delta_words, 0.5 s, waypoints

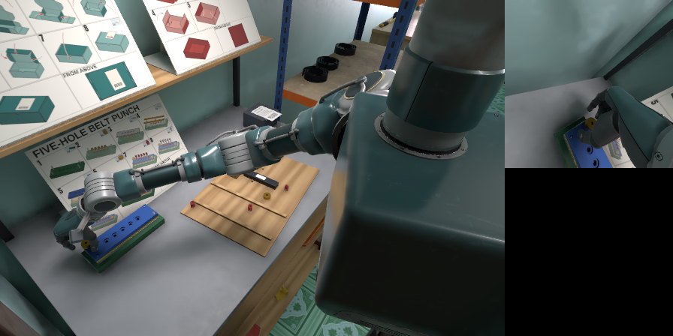R -422 667 439, -1 100 -1, -100 -1 4, 26, tips 15 18 125, 15 75 125, 7 43 74, -10 40 66, -22 39 60. Base. Camera 736, 2 66 75, 100 -3 0

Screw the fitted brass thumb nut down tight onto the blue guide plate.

R down 1 cw 15 close 1t500500500i500500500m500500500l500500499 B500500500
